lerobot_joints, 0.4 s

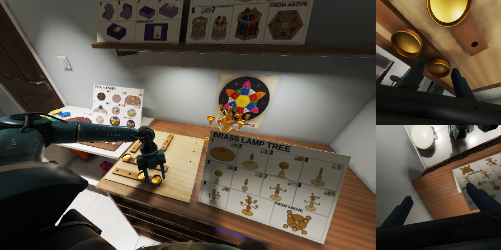R joints 157 70 -126 101 -64 115 -151, 349 -400 416, -1 0 -100, 0 100 0, 110. L joints 76 71 -102 109 -82 71 79, 338 300 44, -23 -25 -94, 72 -69 0, 56. Torso joints 411. Base. Head 25 35. Camera 109 37 556, 74 35 -57, 42 -91 0
{"right_j1.pos": 157.3, "right_j2.pos": 70.1, "right_j3.pos": -126.0, "right_j4.pos": 100.5, "right_j5.pos": -64.0, "right_j6.pos": 115.1, "right_j7.pos": -150.8, "right_grip.pos": 100, "left_j1.pos": 76.3, "left_j2.pos": 71.4, "left_j3.pos": -101.7, "left_j4.pos": 108.9, "left_j5.pos": -81.5, "left_j6.pos": 70.6, "left_j7.pos": 79.2, "left_grip.pos": 50, "t1.pos": 411.3, "forward.pos": 0.0, "left.pos": 0.0, "turn_left.pos": 0.0, "pan.pos": 25.0, "tilt.pos": 35.1}

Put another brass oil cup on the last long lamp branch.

{"right_j1.pos": 157.3, "right_j2.pos": 70.1, "right_j3.pos": -126.0, "right_j4.pos": 100.5, "right_j5.pos": -64.0, "right_j6.pos": 115.1, "right_j7.pos": -150.8, "right_grip.pos": 100, "left_j1.pos": 76.3, "left_j2.pos": 71.5, "left_j3.pos": -101.6, "left_j4.pos": 108.9, "left_j5.pos": -81.5, "left_j6.pos": 70.7, "left_j7.pos": 79.2, "left_grip.pos": 4, "t1.pos": 411.3, "forward.pos": 0.0, "left.pos": 0.0, "turn_left.pos": 0.0, "pan.pos": 24.9, "tilt.pos": 35.0}
